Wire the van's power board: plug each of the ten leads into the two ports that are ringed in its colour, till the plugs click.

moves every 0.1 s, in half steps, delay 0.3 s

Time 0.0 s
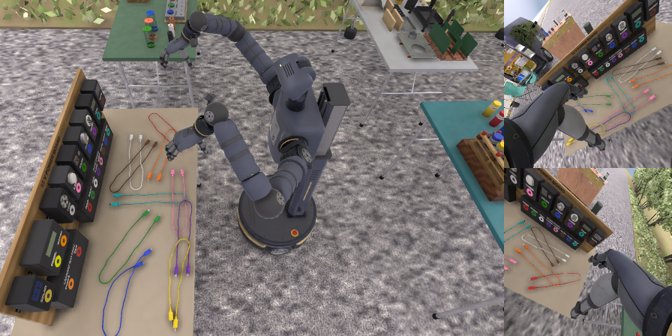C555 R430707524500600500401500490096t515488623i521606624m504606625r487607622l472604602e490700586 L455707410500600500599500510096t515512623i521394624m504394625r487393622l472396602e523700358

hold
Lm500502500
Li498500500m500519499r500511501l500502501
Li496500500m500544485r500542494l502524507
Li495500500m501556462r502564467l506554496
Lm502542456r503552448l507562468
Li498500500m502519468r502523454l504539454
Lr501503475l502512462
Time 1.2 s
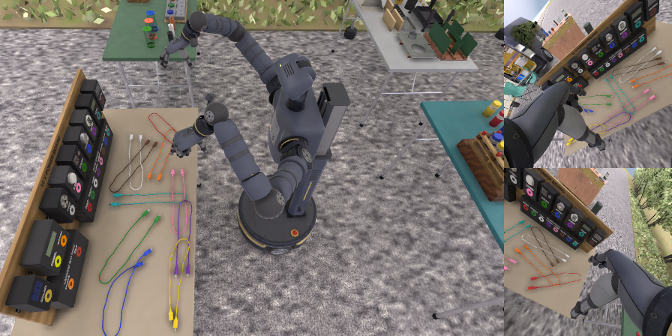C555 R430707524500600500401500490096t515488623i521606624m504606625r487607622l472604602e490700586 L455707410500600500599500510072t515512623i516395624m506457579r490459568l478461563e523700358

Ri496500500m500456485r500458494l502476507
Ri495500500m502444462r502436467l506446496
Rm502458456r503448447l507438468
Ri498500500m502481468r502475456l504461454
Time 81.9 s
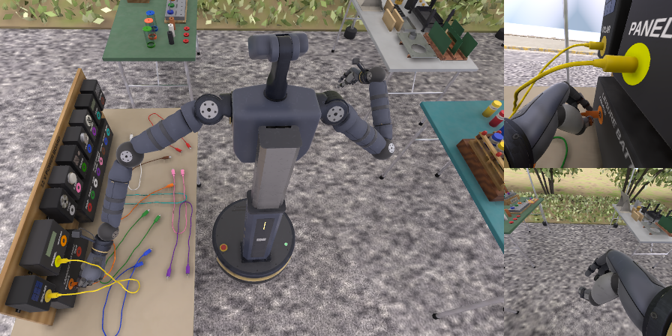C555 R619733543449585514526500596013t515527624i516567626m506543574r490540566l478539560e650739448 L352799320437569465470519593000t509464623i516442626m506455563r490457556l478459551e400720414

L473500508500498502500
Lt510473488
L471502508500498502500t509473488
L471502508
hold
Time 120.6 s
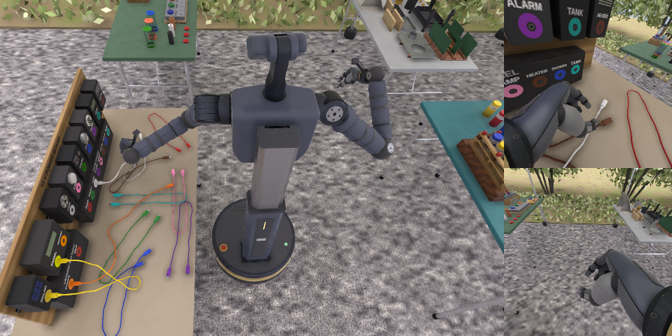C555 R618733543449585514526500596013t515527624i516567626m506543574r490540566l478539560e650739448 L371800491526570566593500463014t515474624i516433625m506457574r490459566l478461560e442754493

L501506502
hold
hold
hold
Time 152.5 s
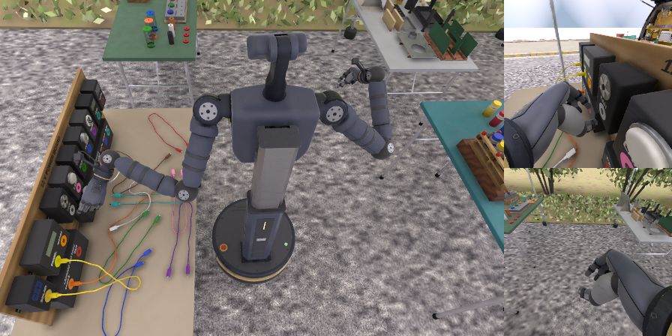C555 R618733543449585514526500596013t515527624i516567626m506543574r490540566l478539560e650739448 L349765381440576474483520597013t515473625i515433625m506457573r491461565l479461558e449755398

L578548518510482509500e568532526
L569570521510482511500e567534537
L559582520510482511500e562530541
L547590517510482509500e549518528
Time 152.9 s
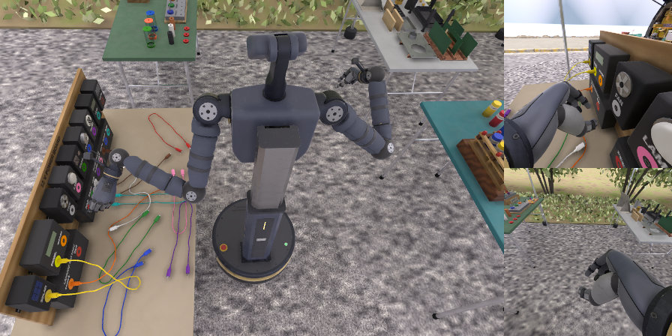C555 R618733543449585514526500596013t515527624i516567626m506543574r490540566l478539560e649739448 L360767383440575474478516596013t515473625i515433625m506456574r491460566l479461559e458758399

L538594513510482509500e531500501
L527592508508484508500e512490482
L514586501506486508500e496490483
L500570498e493502503
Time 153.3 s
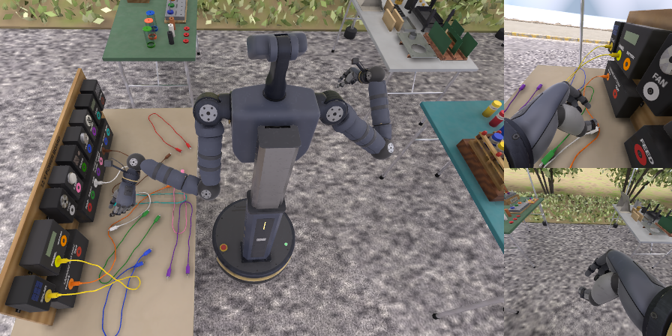C555 R618733543449585514526500596013t515527624i516567626m506543574r490540566l478539560e650739448 L373783387438573471464506593013t515473625i515433625m506456574r491460566l479461559e471764407

L493550496502496500500e494510517
L492532498
L494516499
L497506497
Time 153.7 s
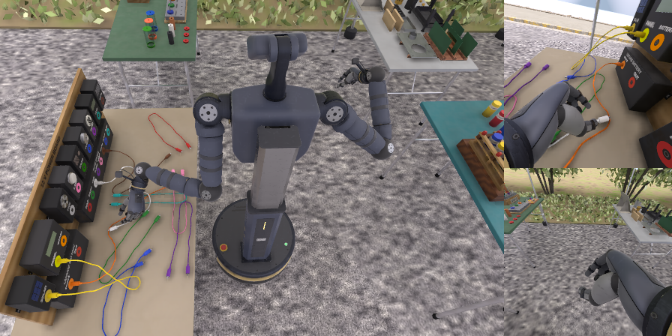C555 R618733543449585514526500596013t515527624i516567626m506543574r490540566l478539560e650739448 L376801388437570468455500589013t515473625i515433625m506456574r491460566l479461559e472763405

hold
hold
hold
L487504493500498500500
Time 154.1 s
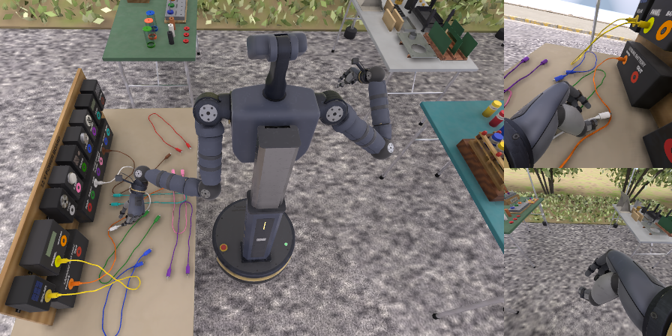C555 R618733543449585514526500596013t515527624i516567626m506543574r490540566l478539560e650739448 L375805387437571468455500589013t515473625i515433625m506456574r491460566l479461559e470764407

L477510486
L467520484500496500500
L465528481500496500500
L472530487
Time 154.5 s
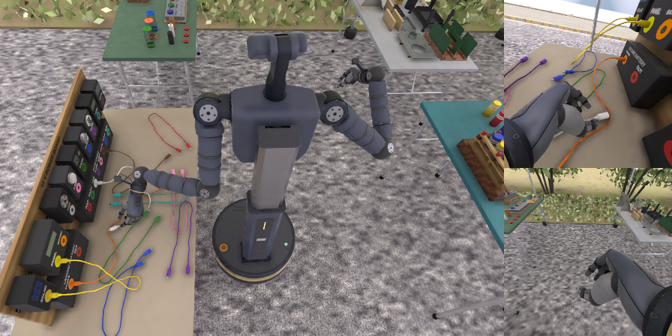C555 R618733543449585514526500596013t515527624i516567626m506543574r490540566l478539560e650739448 L373806386437571467454500589013t515473625i515433625m506456574r491460566l479461559e469764407

L485530492
L497522497
L500514500
L500510500
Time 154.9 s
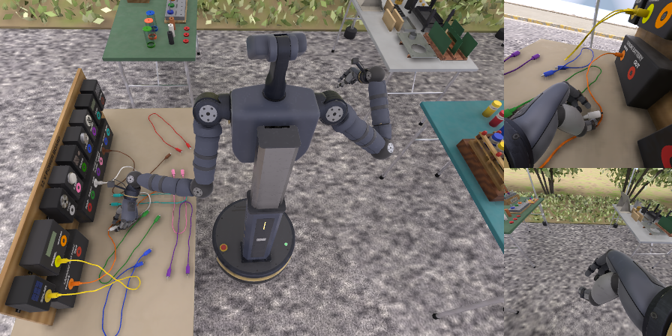C555 R618733543449585514526500596013t515527624i516567626m506543574r490540566l478539560e650739448 L367812383438571466452500588013t515473625i515433625m506456574r491460566l479461559e462765409

Lt499501500
hold
Lt498495500i500504500
Li500505500
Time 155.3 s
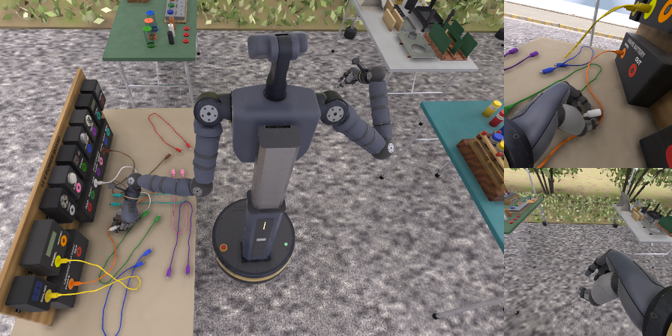C555 R619733543449585514526500596013t515527624i516567626m506543574r490540566l478539560e650739448 L367814383437570466452500588013t516473625i515433625m506456574r491460566l479461559e461765410

Lt499494500
Lt498494500i500506500
Lt498494500i500506500
Lt498494500i500506500
Lt499495498i501505498
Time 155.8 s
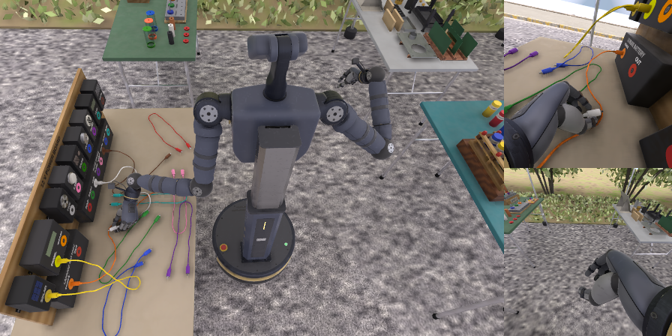C555 R618733543449585514526500596013t515527624i516567626m506543574r490540566l478539560e649739448 L367814383437570466452500588007t517468625i516437626m506456574r491460566l479461559e461765410

Lt500487495i502513495m500500498r499500498l500499499
Lt500480492i503520492m500500497r499500497l500500497
Lt500477491i503522491m500500497l501500497
Lm500500497r500500497l501499497
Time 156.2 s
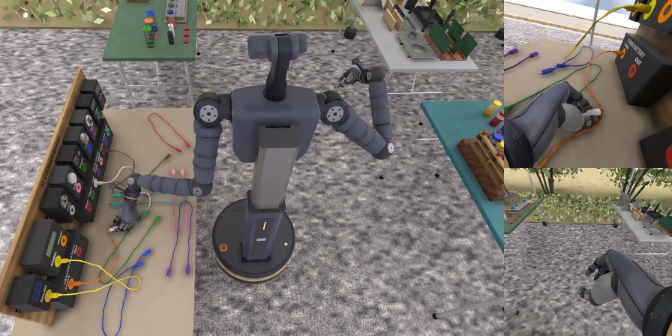C555 R619733543449585514526500596013t515527624i516567626m506543574r490540566l478539560e649739448 L367814383437570466452500588003t517466625i516439626m506456574r491460566l479461559e461765410

Lm500500497r500500497
Lm500500497l500500498
Lm500500497r500500497l500500498
hold
Lm500500497r500499497l500499498
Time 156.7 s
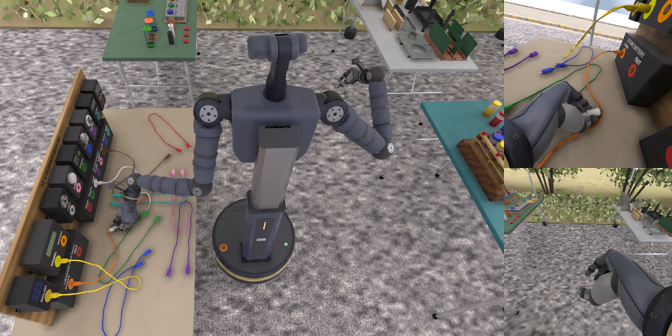C555 R618733543449585514526500596013t515527624i516567626m506543574r490540566l478539560e650739448 L367814383437570466452500588001t517464624i516440625m506456570r490460561l479460555e461765410

L501502502
L501496502
L502488500m500500497r500499498l500499499
L504476499t501485495i503515495
L510450500500502500500t500490497i502510497l500499499e515490479
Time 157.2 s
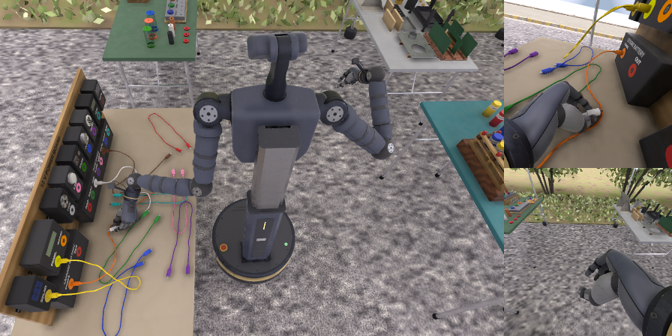C555 R618733543449585514526500596013t515527624i516567626m506543574r490540566l478539560e650739448 L367814383438570466452500588001t517464624i516440625m507456566r490459558l478459553e461765410

L515424499500506500500m500499499r500499499e524484469
L513406497500512500500i501512496e528478459
L509398496500516500500t501487495i502514495r500498499e525474457
L499396496500520500500t501484494i502516494e517470455
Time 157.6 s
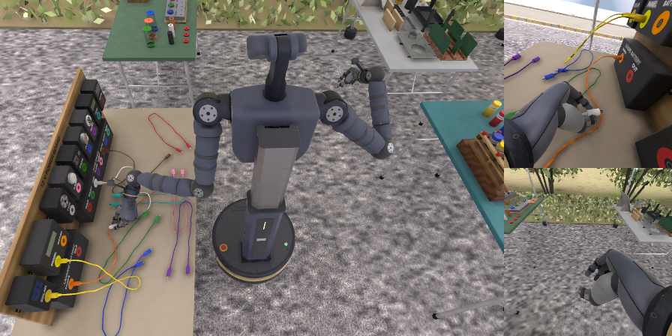C555 R618733543449585514526500596013t515527624i516567626m506543574r490540566l478539560e650739448 L368806383438571467453500588002t516465625i516440626m507456563r490458556l478458551e463764408

L489398495500522500500t501482494i503518494e507468454
L477406494500524500500t501485495i503515495e492466455
L463414493500524500500t501490497i502510497e479464458
L448432492500520500500
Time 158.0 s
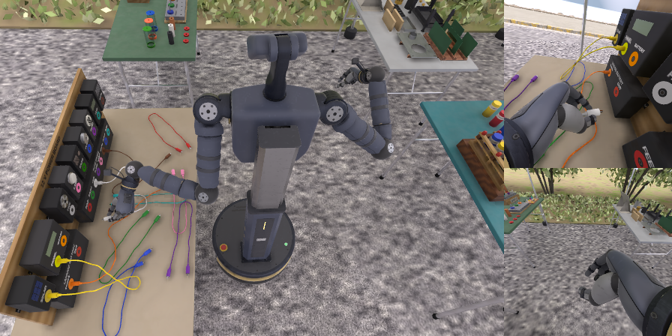C555 R618733543449585514526500596013t515527624i516567626m506543574r490540566l478539560e649739448 L369784383434571475465500594002t516465624i516440625m507455563r490457556l478458551e468759399

L442452492500516500500
L448474494
L460488497500504500500
L476496498
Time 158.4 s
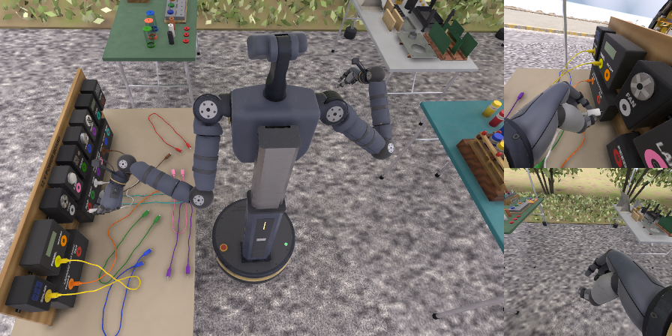C555 R618733543449585514526500596013t515527624i516567626m506543574r490540566l478539560e650739448 L360768381431571486480500598003t516465624i516440626m507455563r490457555l478458551e465752390

L490498500
L498500500
hold
hold
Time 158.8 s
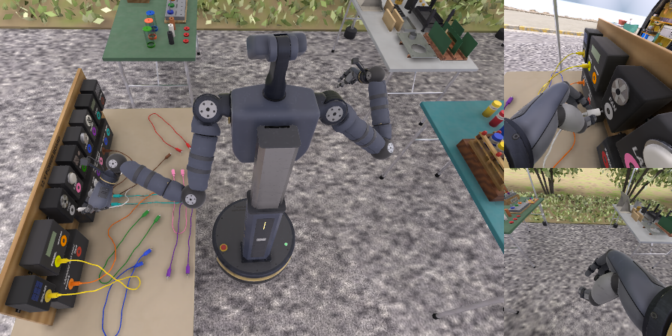C555 R618733543449585514526500596013t515527624i516567626m506543574r490540566l478539560e649739448 L353765381431571488483500599003t516465624i516440626m507455563r490457555l478458551e457750390

L492502498500504498500e494490492
L486502499501508494500
L484502498
L486500499
L488500499500498500500
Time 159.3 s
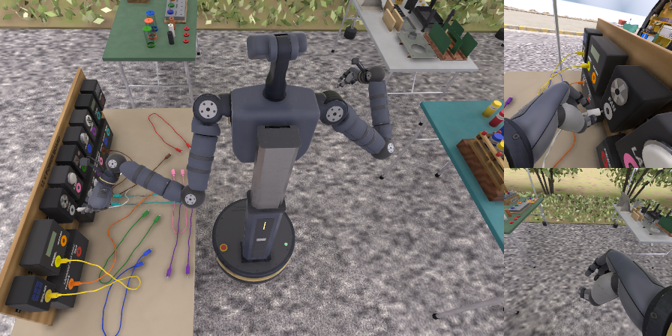C555 R618733543449585514526500596013t515527624i516567626m506543574r490540566l478539560e649739448 L352766381431572489484500599003t516465624i516440626m507455563r490457555l478458551e457749389

L489500502500496500500
L492500500
Lt502489496i502513495
Lt502487496i502516495
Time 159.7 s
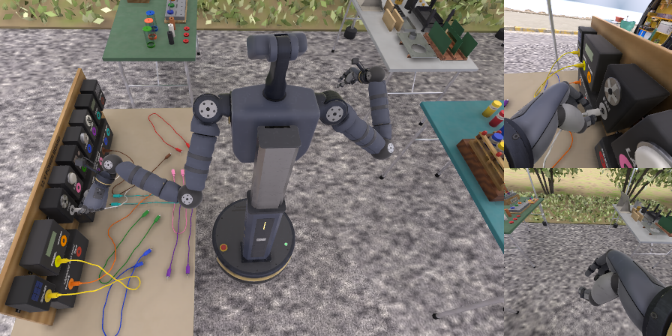C555 R618733543449585514526500596013t515527624i516567626m506543574r490540566l478539560e649739448 L349766380432573491486500599003t516465624i516440626m507455563r490457555l478458551e454748389

L496500501t503484495i502517494
Lt503481493i503519492
L496500501t504479492i504521491
L494500501500498500500
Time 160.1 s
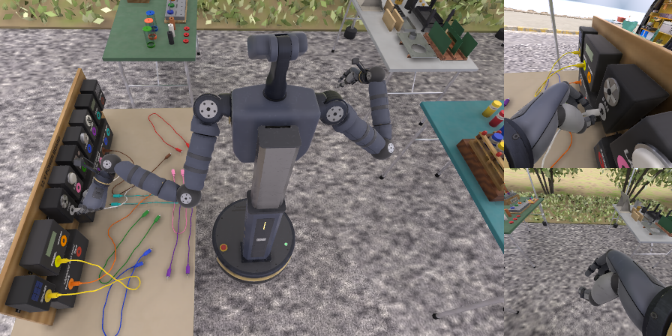C555 R618733543449585514526500596013t515527624i516567626m506543574r490540566l478539560e649739448 L349766380433573490485500599002t516465624i516440625m507455563r490457555l478458551e453748389

L492500500500496500500
L489500502500496500500
L489500502500496500500
L485502503
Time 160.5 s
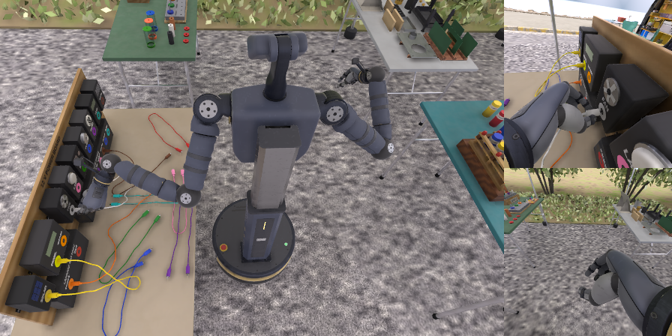C555 R618733543449585514526500596013t515527624i516567626m506543574r490540566l478539560e649739448 L349766380433573490484500599002t516464624i516440625m507455563r490457555l478458551e453748389

L485502503500498502500
hold
hold
hold
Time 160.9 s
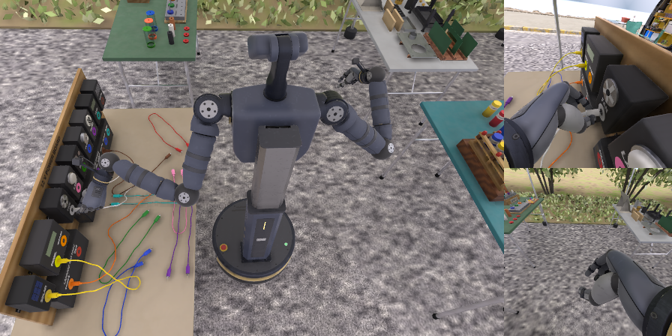C555 R619733543449585514526500596013t515527624i516567626m506543574r490540566l478539560e649739448 L348765380433574487481500598002t515464624i517440625m507455563r490457555l478458551e450749390

Lt506480492i503522491
L487504503
L485504503
hold
hold
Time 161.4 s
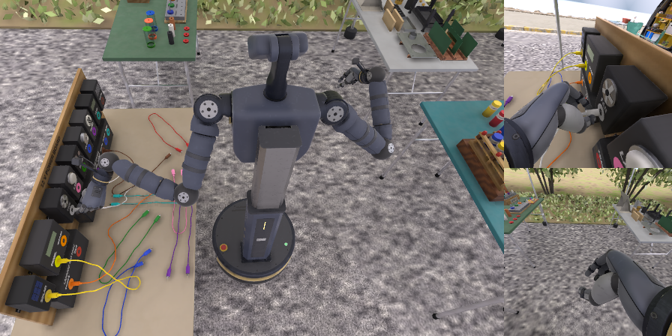C555 R619733543449585514526500596013t515527624i516567626m506543574r490540566l478539560e649739448 L348765381433573487480500598002t515464624i516440625m507455563r490457555l478458551e450749391

hold
hold
hold
L483502502
hold
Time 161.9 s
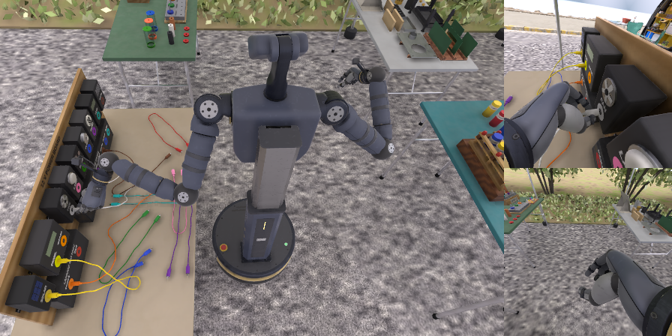C555 R619733543449585514526500596013t515527624i516567626m506543574r490540566l478539560e649739448 L348766381433573487480500598001t515464624i516440625m507455563r490457555l478458551e450749391

Lt507480493i504521492
hold
hold
L483504502
hold
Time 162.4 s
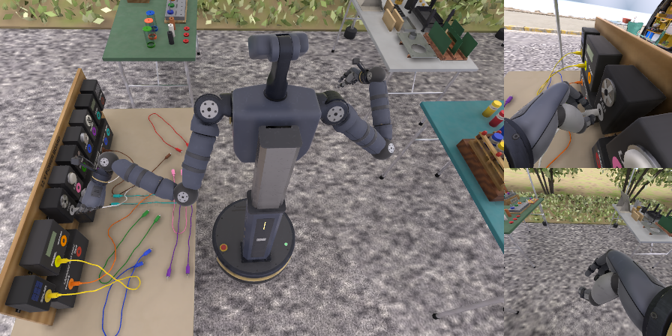C555 R619733543449585514526500596013t515527624i516567626m506543574r490540566l478539560e649739448 L348765381433573487480500598001t515464624i516440625m507455563r490457555l478458551e449749391

hold
hold
L489502502t506486495i501517494
L496500501t502495498i500506498
L499500498500500500500t499501500i500499500
